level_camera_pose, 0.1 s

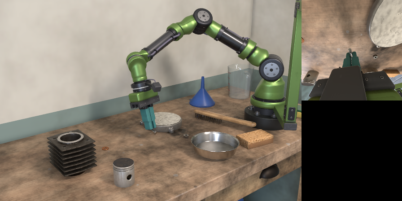R -10 453 1126, 20 97 -17, 69 -1 72, 7. Camera 509, -1 31 95, 100 2 0
R498613532520597483569499572007

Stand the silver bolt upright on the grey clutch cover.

R499609535509599494570498572000
